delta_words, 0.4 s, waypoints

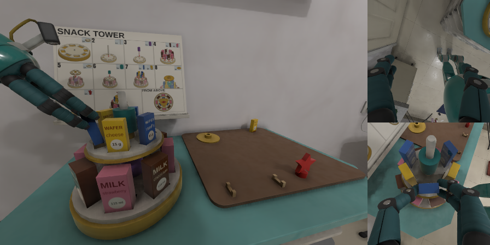R -193 61 230, 52 78 34, 62 -8 -78, 31, tips 0 -24 145, 12 24 146, -12 24 146. L -384 -58 -111, 0 100 0, 82 0 57, 126, tips 0 75 145, 12 -74 147, -12 -74 147. Base. Head -35 18. Camera 264, 0 31 95, 100 0 0

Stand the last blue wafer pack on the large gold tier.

R left 5 down 4 tipaway 1 tipright 2 close 15t500511497i500491497m500492497 L right 0 B500500500 E501500
